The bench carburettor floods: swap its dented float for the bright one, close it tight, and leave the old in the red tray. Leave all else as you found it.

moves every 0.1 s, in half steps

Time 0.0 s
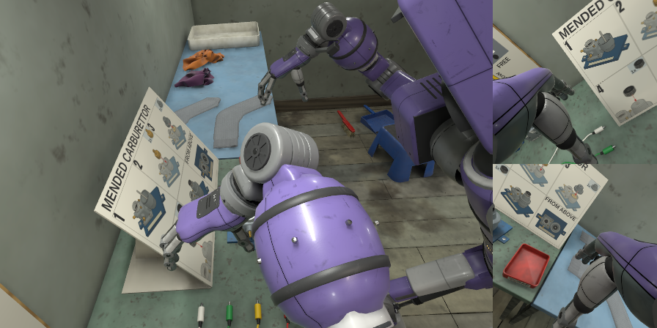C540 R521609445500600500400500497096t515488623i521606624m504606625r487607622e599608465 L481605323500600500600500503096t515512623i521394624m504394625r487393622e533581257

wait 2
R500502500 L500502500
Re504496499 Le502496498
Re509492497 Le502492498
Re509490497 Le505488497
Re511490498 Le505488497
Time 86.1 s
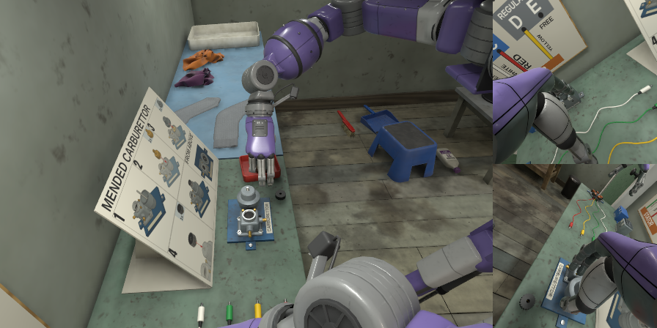C540 R508628391499600500497500400045t515517624i524577626m507577626r490540566e563555453 L491605278500600500600500503096t515512623i521394624m504394625r487393622e570555225

R554572530500464498500
R530570515500472498500
R515558509500480498500
R504534503500488500500
hold
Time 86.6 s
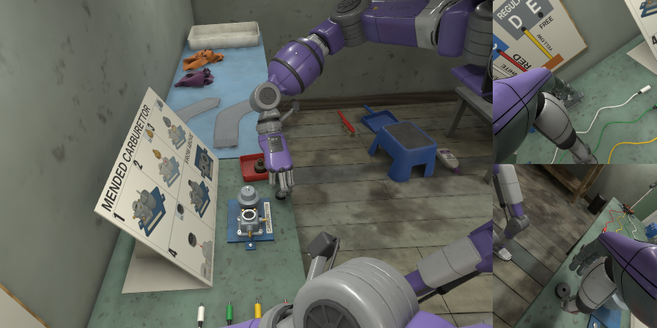C540 R516643395500600500520499402045t515517624i524577626m507577626r490540566e563561452 L491605278500600500600500503096t515512623i521394624m504394625r487393622e570555225

hold
hold
hold
R498510498t500503500i500497500m500497500
R496522497t500504499m500497499
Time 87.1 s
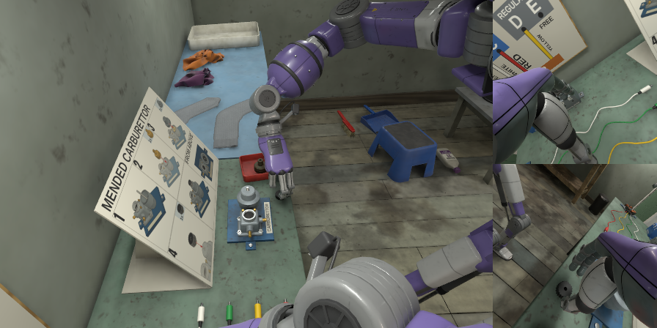C540 R516644395500600500521500402042t515518624i524575626m507575626r490540566e563562452 L491605278500600500600500503096t515512623i521394624m504394625r487393622e570555225

R498532498t500502500
R498534500m500499500
R500528500
R500520500
hold
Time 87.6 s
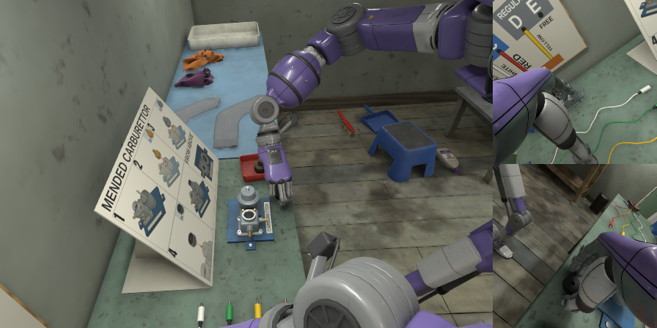C540 R515651395500600500520500402039t515520624i524574626m507574625r490540566e561566450 L491605278500600500600500503096t515512623i521394624m504394625r487393622e570555225

hold
hold
Rt500505500i500494500m500495500
R500502500
Rt500505500i500494500m500495500
Rt500504500i500494500m500495500
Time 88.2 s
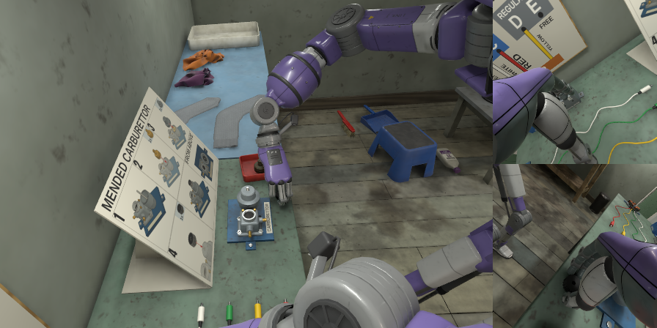C540 R515652395500600500520500402028t515525624i524567626m507568625r490540566e561566450 L491605278500600500600500503096t515512623i521394624m504394625r487393622e570555225

Rt500504500i500494500m500495500
Rt500504500i500494500m500494500
Rt499500500i500498500m500494500
Rt500503499i499497499m500499499
Rt501510498i499495498m500498498r500500499
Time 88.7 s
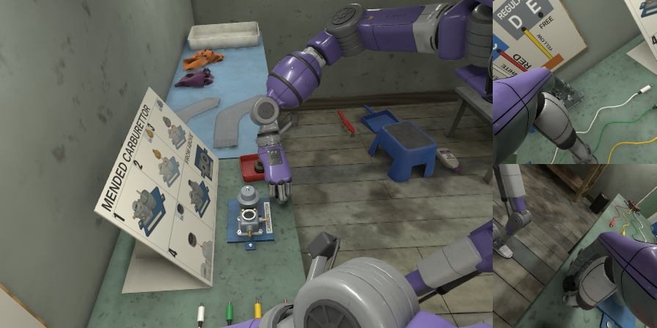C540 R515652395500600500520500402023t515525625i524563626m507563626r490540566e561566450 L491605278500600500600500503096t515512623i521394624m504394625r487393622e570555225

Rt501514497i499494498m499497498r500500497
R500492500500484500500t501512497e489492494
R500476500500454500500t501512497m500495498r500500497e469488480
R496452499502426500500i499493498r500500497e455482468
R492430497502410500500t502513497i498492498m500494498e448476458
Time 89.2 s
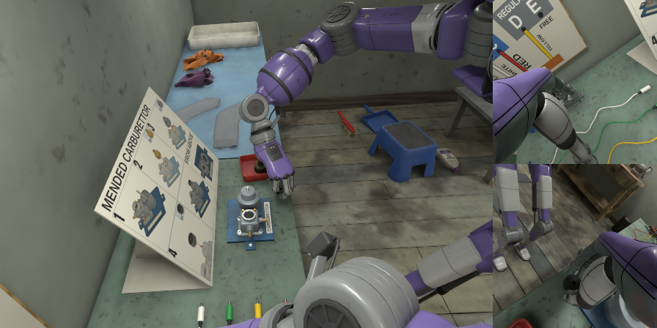C540 R515645395500600500555500416021t515527624i524562626m507563625r490541561e556564446 L491605278500600500600500503096t515512623i521394624m504394625r487393622e570555225

R483412491500404500500t502515496m499493498r500500497e442468449
R472408485500402498500i498491498e434464436
R454414476502402498500i499491497r500501497e426466414
R437428466502402500500e423470393
R428450461502406500500e428480378
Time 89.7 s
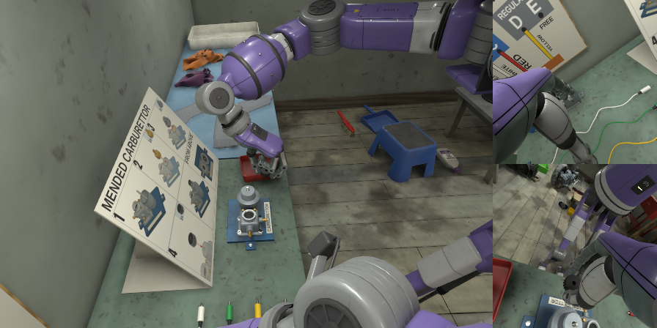C540 R504624389500600499599500487020t515527624i524562626m506563625r490541558e540556428 L491605278500600500600500503096t515512623i521394624m504394625r487393622e570555225

R426476460502412498500t501515496r500501498e440492369
R439500467502428498500
R465516480502450500500
R485520491502470502500
R496512499500486502500
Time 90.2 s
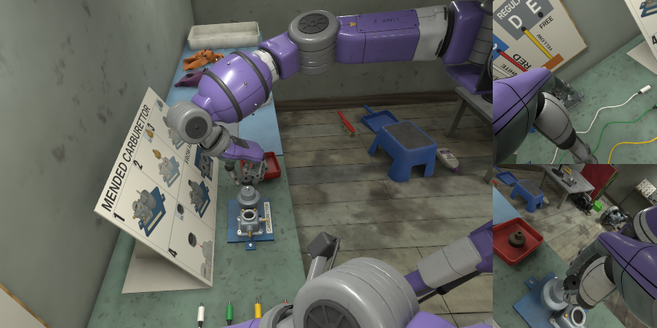C540 R494626383500600500594500534020t515527624i524562626m506563625r490542556e531556406 L491605278500600500600500503096t515512623i521394624m504394625r487393622e570555225

hold
hold
hold
R500508500
R502516500
R502516500
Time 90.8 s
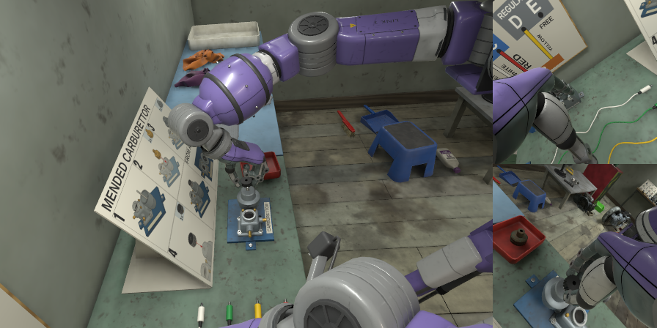C540 R494627384500600500594500535020t515527624i524562626m506563625r490542556e531558405 L491605278500600500600500503096t515512623i521394624m504394625r487393622e570555225

R500510500
R500508500
R500508500
R500506500
R500504500
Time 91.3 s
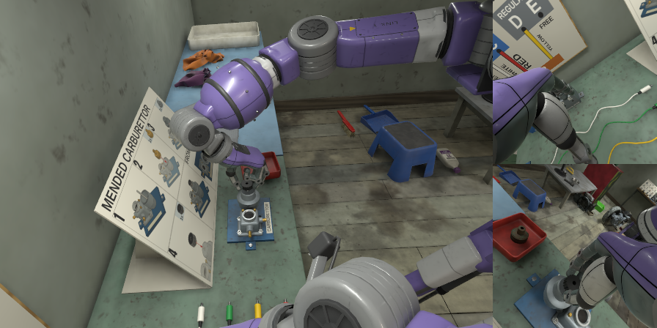C540 R494630384500600500594500535020t515527624i524562626m506563625r490542556e531559405 L491605278500600500600500503096t515512623i521394624m504394625r487393622e570555225

hold
hold
R498500500500524500500
R498500500500554500500
R500502500500582500500e506510523
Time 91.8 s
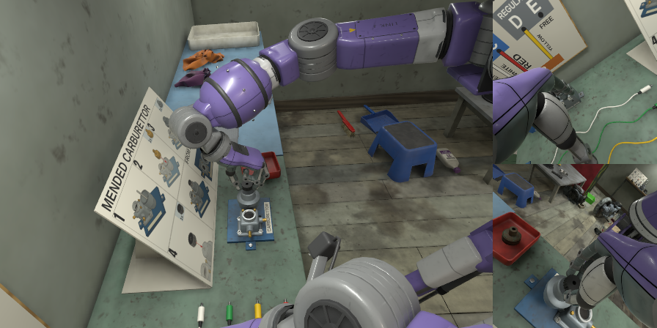C540 R494630383500600500598500518020t515528624i524562626m506563626r490542556e531560406 L491605278500600500600500503096t515512623i521394624m504394625r487393622e570555225

R500500500500602500500
R498500500500612500500
R498498502500614500500e533500587
R498498502500614502500
R498498502500616502500
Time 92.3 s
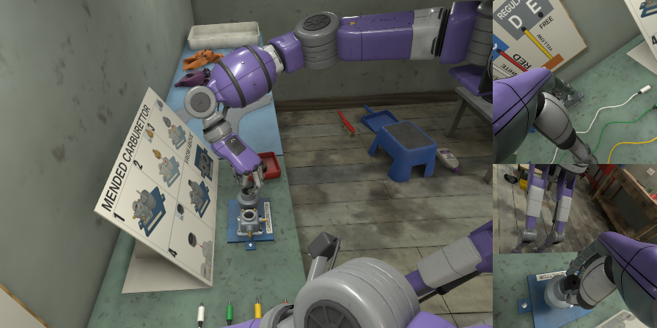C540 R494630383500600501571501429020t514528624i525563626m506564626r490542556e538561424 L491605278500600500600500503096t515512623i521394624m504394625r487393622e570555225

R498498502498614502500e565488601
R498498502498614502500
R500498502498616502500e567474581
R500498502500610502500e556462563
R500498502498590502500t503514496i497490497m501492496r500501500
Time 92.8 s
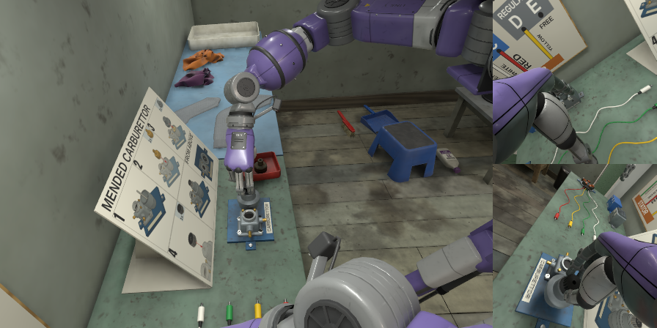C540 R494630383501600502478502402020t514528624i525563626m506564626r490542556e553556445 L491605278500600500600500503096t515512623i521394624m504394625r487393622e570555225

R500498500498570502500e522460522
R500498500500558502500
R500498500500554502500
R502498500500554500500e507482505
R502498500500556500500
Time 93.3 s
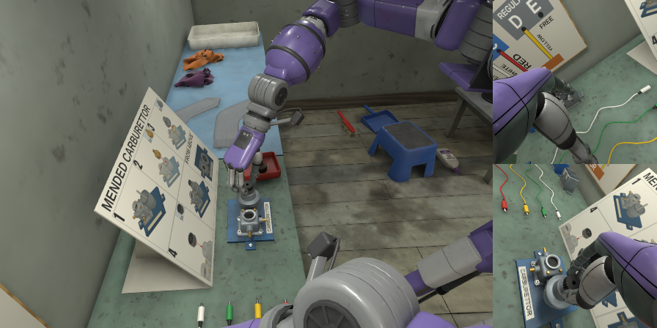C540 R494630383500600501430501428020t515528624i524563626m507563625r490543556e556548448 L491605278500600500600500503096t515512623i521394624m504394625r487393622e570555225

R502498500500556500500
R502498500500558500500
R502500500500574500500
R502498500500592500500
R500498500500608502500e460528462
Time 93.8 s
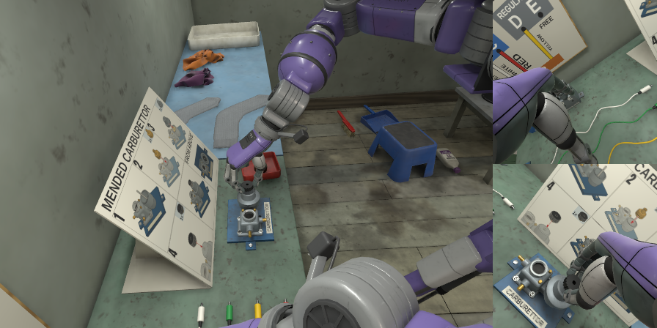C540 R494630383501600500402501482020t515528624i524563626m507564625r490543556e556554448 L491605278500600500600500503096t515512623i521394624m504394625r487393622e570555225

R500498498502612502500
R500498498502614500500e437522430
R500498498502616498500i499491497m499493497
R502498498502604498500
R502498498502586500500e460520438
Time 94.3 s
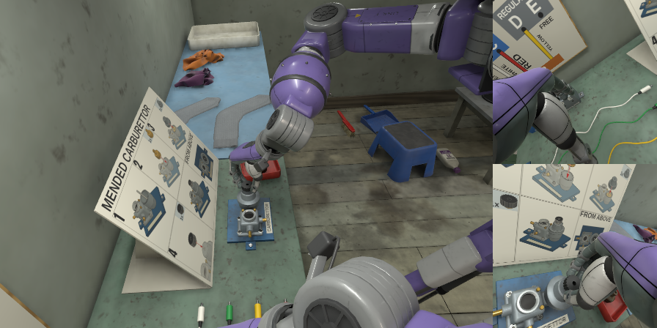C540 R494630384500600500430500571020t514527624i524562626m506563625r490543556e543561431 L491606278500600500600500503096t515512623i521394624m504394625r487393622e570555225

R502498498502558500500
hold
R502496498500506498500
hold
Rm500493498
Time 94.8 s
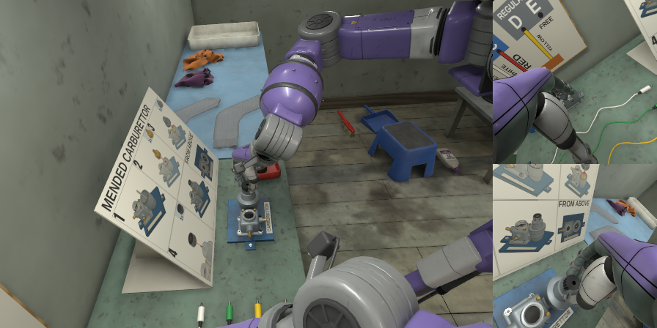C540 R494630384500600500451500587020t515528624i524562626m506563625r490543556e540562426 L491605278500600500600500503096t515512623i521394624m504394625r487393622e570555225

R500498498t501507499i499496499m500497499
R500498498500496500500t499500500i499500500m500500499
R500498498500480500500t500499500i500501500m500501500
R500498500500456498500t500498500i500501500m500501500
R500498500500428498500t500498500i500501500m500502500e530478550
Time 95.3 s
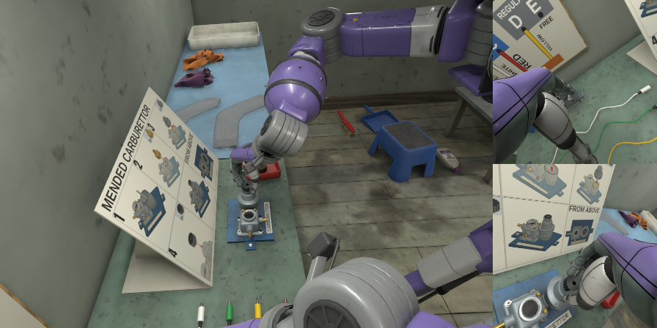C540 R494630383500600500433500574025t514526624i524565626m506566626r490543556e541561429 L491605278500600500600500503096t515512623i521394624m504394625r487393622e570555225

R502500500500404500500t500497500i500503500m500503500
R502500500500392500500t500496500i500507500m500506500r500498504e557472577
R502502502498386500500t501497500r500497506
R500500502498388500500t501499500m500503500r500497507e560472563
R502500502498388500500r500499506
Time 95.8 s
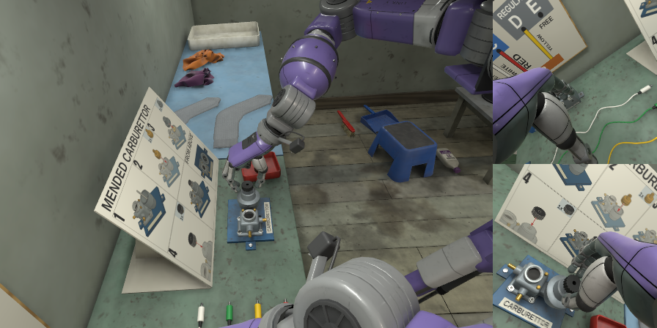C540 R494630383501600501401501487035t515522624i524572626m506572626r490540563e554555446 L491606278500600500600500503096t515512623i521394624m504394625r487393622e570555225

R502500500498402500500e528462525
R500498502498424502500
R498498502498442500500r500500501
R500502502498448498500
R498498502500450500500
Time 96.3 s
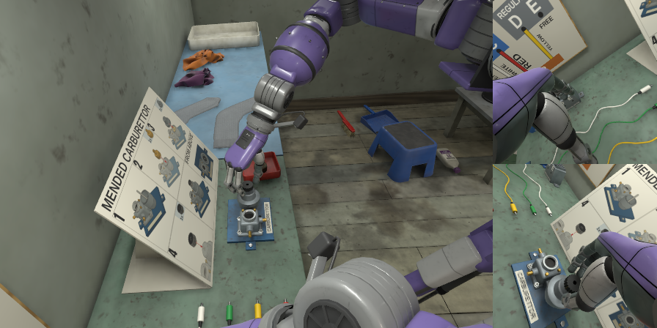C540 R495630383501600500427501431035t515522624i524572626m506572626r490540566e556547448 L491606278500600500600500503096t515512623i521394624m504394625r487393622e570555225

R496500501500448502500e496510497
R498500502500446500500
R502502502500446500500
R500500500500444500500
R500500498500428500500
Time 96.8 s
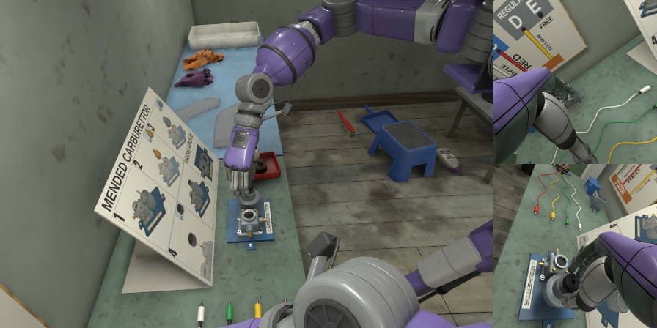C540 R494630384500600501468501405035t515522624i524572626m506572626r490540566e555553447 L491605278500600500600500503096t515512623i521394624m504394625r487393622e570555225

R500500498500406500500e459534458
R500500498498390500500
R498500500500386500500e431520417
R500500500500384498500
R500500498502386498500
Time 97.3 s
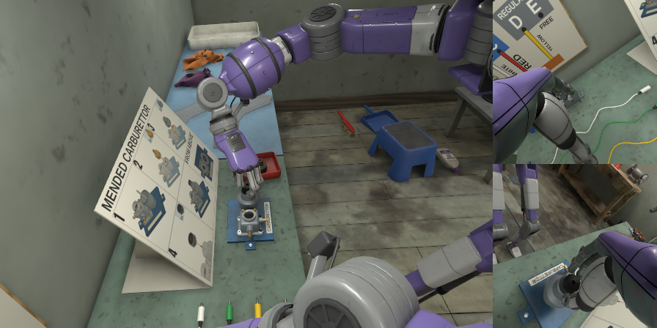C540 R494630384500600499561499421035t515522624i524572626m506572626r490540566e542560430 L491605278500600500600500503096t515512623i521394624m504394625r487393622e570555225

R500502498502384500500e444504393
R500500502504386501500
R500498502504382501500
R500500502504384501500e478488431
R498500502504396503500
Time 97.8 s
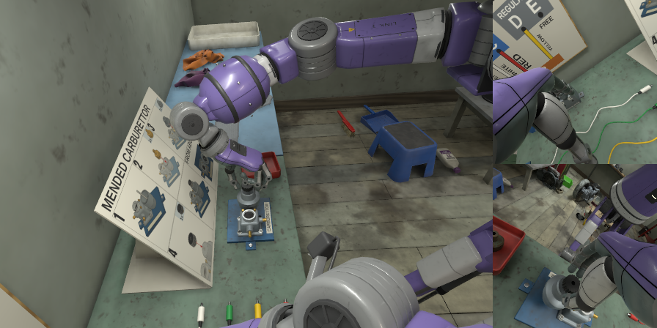C540 R494630383501600499600499509035t515522624i524572626m506572626r490540566e532560407 L491606278500600500600500503096t515512623i521394624m504394625r487393622e570555225

R497498504504416503500
R498498502504444501500
R498500502502476500500
hold
hold
Rt500501500i500496500m500498500
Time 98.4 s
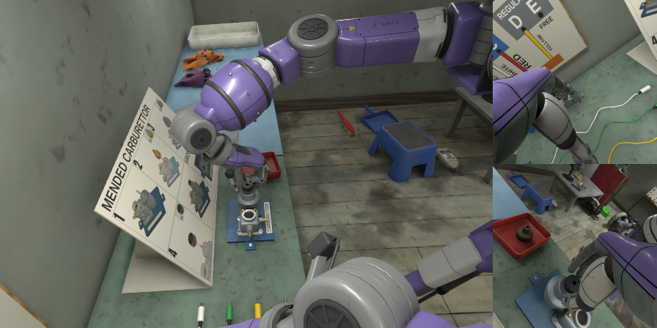C540 R494630384500600500591500541035t515522624i524572626m506572626r490540566e531558404 L491605278500600500600500503096t515512623i521394624m504394625r487393622e570555225

Rt500505500i500493500m500494500
Rt500505500i500493500
R502500498t500505500i499492499m500494500
Rt500504500i499492499m500494500
R500500500t500499500i500498500m500494500
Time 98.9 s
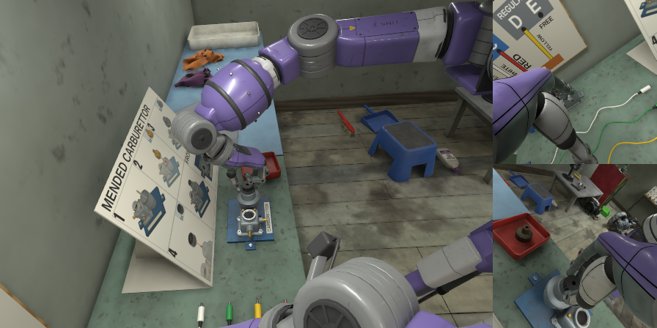C540 R494630384500600500591500541023t515526625i524563626m506564626r490540566e531558405 L491605278500600500600500503096t515512623i521394624m504394625r487393622e570555225

Rt500503499i500497499m500498499
Rt501509498i499495498m500497498r500500499
Rt501515496i498492497m500495496r500500497
hold
Rt501513497m500494498r500500497
R500498500500518500500r500500497
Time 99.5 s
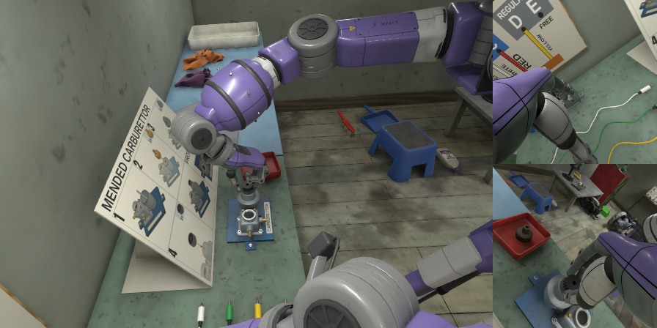C540 R494630384500600500591500541021t515528624i524563626m506564625r490540563e531558405 L491605278500600500600500503096t515512623i521394624m504394625r487393622e570555225

R500498500500542500500
R500500500500572500500r500500497e504508513
R500500498500596500500m499493497
R500498498500610500500t502514496i499491497r500501497
R500498500500614500500e527504578
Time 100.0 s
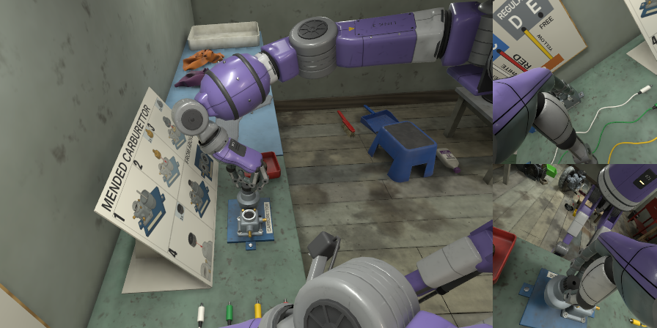C540 R494630384500600501597500475021t515528624i524563626m506564625r490540558e533561411 L491605278500600500600500503096t515512623i521394624m504394625r487393622e570555225

R500498500500614500500
R500498500498612500500r500501499e549492600
R500498500498616502500
R498498500500616502500
R498498500500612502500r499501499e566480585
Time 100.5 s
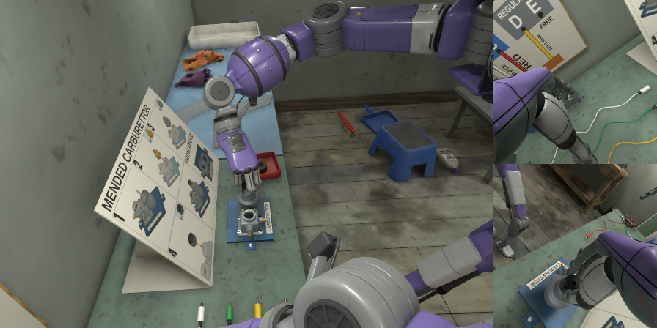C540 R494630383500600501529501404020t515528624i525563625m506564625r490542556e545559436 L491605278500600500600500503096t515512623i521394624m504394625r487393622e570555225

R498498500498612502500
R500498500498596502500e548464551
R500498500498574502500
R500498500500562502500e512452512
R500498500500558500500
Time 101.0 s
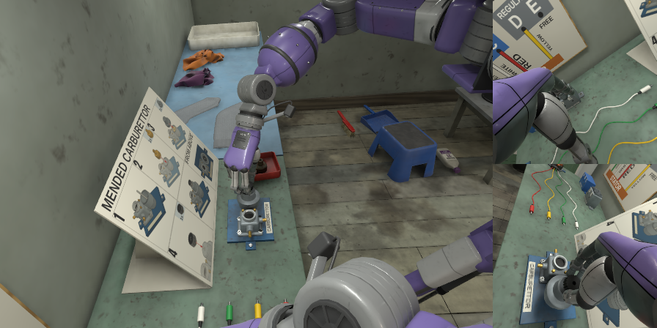C540 R494630383500600501452501412020t515528624i525562625m506564625r489543556e555550447 L491605278500600500600500503096t515512623i521394624m504394625r487393622e570555225

R500498500500554500500e500458498
R500498500498552500500e506484503
R500498500498552500500e514516513
R500498500500552500500
R500498500502558500500
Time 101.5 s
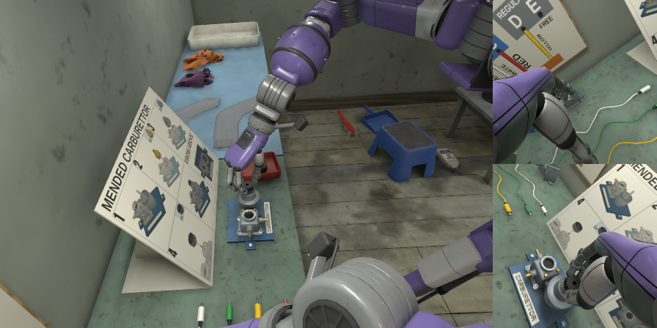C540 R494630383501600500418500443020t514528624i524562625m506564625r489543556e557548449 L491606278500600500600500503096t515512623i521394624m504394625r487393622e570555225

R500498500502574500500
R500498500500592500500
R500498500500606502500e462528465
R500498500500612502500
R500496500502614500500e437522430
